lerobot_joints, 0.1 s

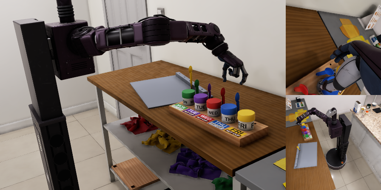R joints 110 63 -121 83 -115 75 -94, 531 -459 172, -4 3 -100, 47 -88 -5, 53, tips 12 6 105, 20 72 106, 5 72 105, -9 34 55, -18 33 50. Torso joints 702. Base. Camera -276 -1302 549, 42 84 -34, 88 -47 -9
{"j1.pos": 109.9, "j2.pos": 63.0, "j3.pos": -121.2, "j4.pos": 82.7, "j5.pos": -114.7, "j6.pos": 74.7, "j7.pos": -93.6, "grip.pos": 66, "thumb_x.pos": 12.1, "thumb_y.pos": 6.5, "thumb_z.pos": 105.1, "index_x.pos": 20.1, "index_y.pos": 71.9, "index_z.pos": 105.6, "middle_x.pos": 5.4, "middle_y.pos": 72.1, "middle_z.pos": 105.3, "ring_x.pos": -8.6, "ring_y.pos": 34.3, "ring_z.pos": 55.2, "little_x.pos": -17.7, "little_y.pos": 33.1, "little_z.pos": 50.2, "t1.pos": 702.5, "forward.pos": 0.0, "left.pos": 0.0, "turn_left.pos": 0.0}

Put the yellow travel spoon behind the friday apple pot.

{"j1.pos": 109.2, "j2.pos": 58.6, "j3.pos": -119.8, "j4.pos": 87.4, "j5.pos": -115.0, "j6.pos": 77.9, "j7.pos": -87.3, "grip.pos": 67, "thumb_x.pos": 12.2, "thumb_y.pos": 5.8, "thumb_z.pos": 105.0, "index_x.pos": 20.0, "index_y.pos": 72.0, "index_z.pos": 105.5, "middle_x.pos": 5.4, "middle_y.pos": 72.5, "middle_z.pos": 105.3, "ring_x.pos": -8.7, "ring_y.pos": 34.3, "ring_z.pos": 55.1, "little_x.pos": -17.3, "little_y.pos": 33.1, "little_z.pos": 50.3, "t1.pos": 702.4, "forward.pos": 0.0, "left.pos": 0.1, "turn_left.pos": 0.0}
